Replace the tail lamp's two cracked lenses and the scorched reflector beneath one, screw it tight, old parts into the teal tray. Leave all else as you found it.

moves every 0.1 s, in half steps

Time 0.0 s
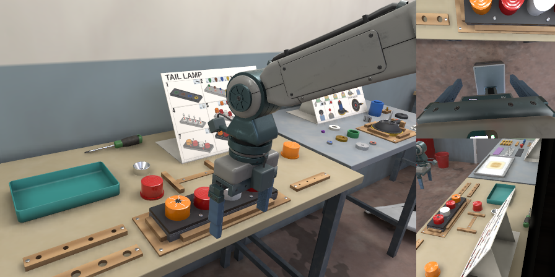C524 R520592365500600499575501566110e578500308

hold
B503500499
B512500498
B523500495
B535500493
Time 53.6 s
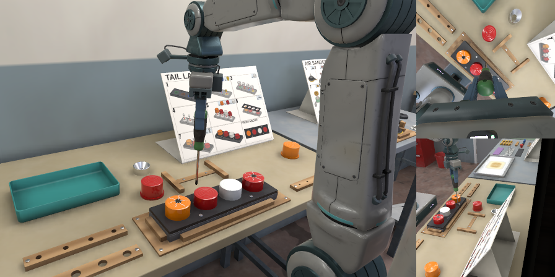C524 R500571425500600500516500599031e547500351

R522500516500608500500
R522500516500608500500
R524500515501608502500
R524500515501608502500
R524500515500608500500
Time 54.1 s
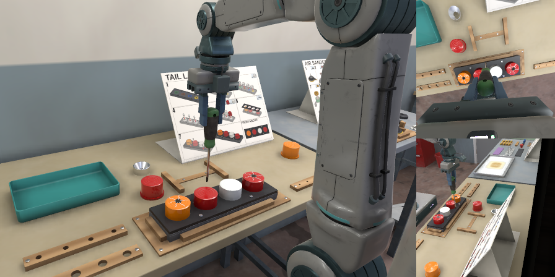C524 R506571429500600500592500539031e548500352

R522500516500608500500
R522500516501608502500
R522500516501608502500
R522498516501608502500
R522500516500608500500
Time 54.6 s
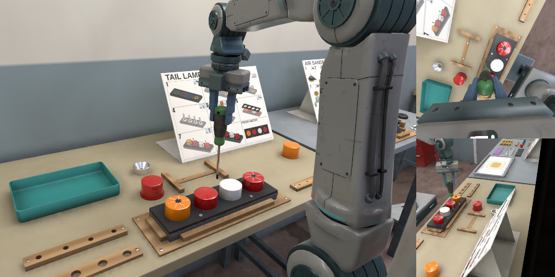C524 R512571433500600500587500451031e548500353

R524500515500608500500
R524500515501608502500
R523500514501608502500
R524504511500606500500
R524506508502606499500
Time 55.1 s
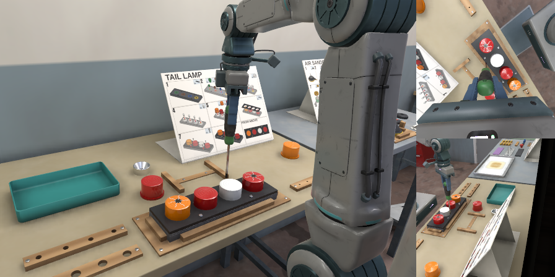C524 R519571437500600500495500400031e548501355

R526508507502608499500
R524508504501600502500
R516506502501564502500
hold
hold
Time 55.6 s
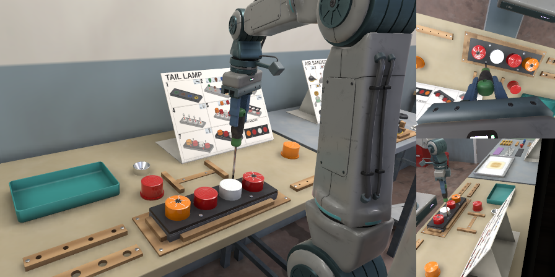C524 R523573438499600501440500420031e549501354

hold
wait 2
R500504500499500498500
R500508500
R498514501
R500516500500494500500
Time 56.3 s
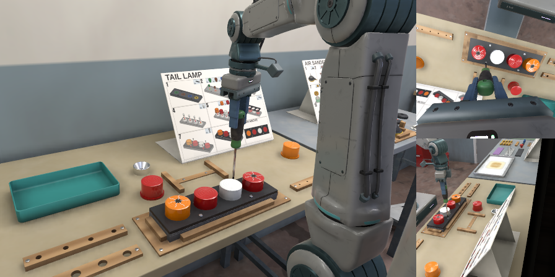C524 R523575438500600500440500420031e548501355

R499512498498460501500
R499508498497424499500
R499508498499406498500
R499508498499402498500
R501508497497400499500
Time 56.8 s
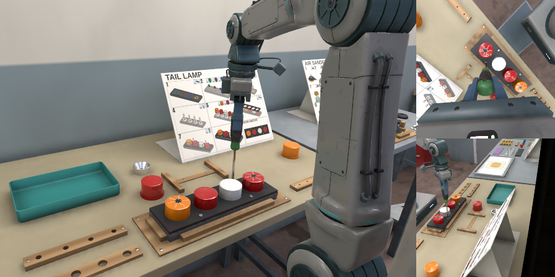C524 R522575437500600501501501400031e548501355

R501508497497400499500
R501508497499402498500
R501508497499402498500
R502506499499402498500
R502506499499408498500
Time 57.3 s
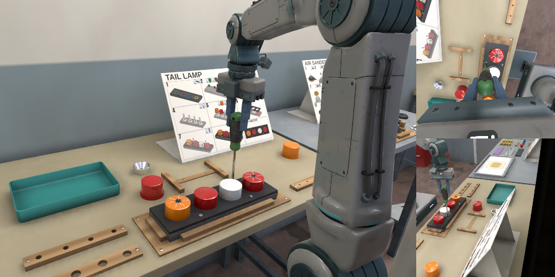C524 R522575437500600500580500440031e549501354

R502506499500442500500
R501506502500478500500
R501506502
hold
R500504500
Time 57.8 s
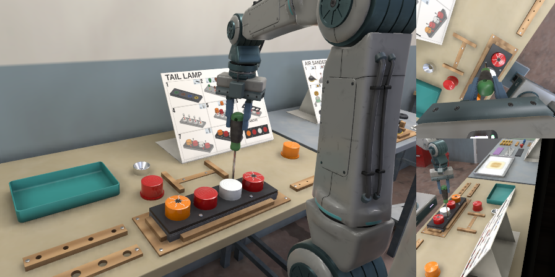C524 R522575437500600500593500463031e549501354

R500496500
R500488500500508500500
R501488502500548500500
R501494502500590500500
R499500503501610502500
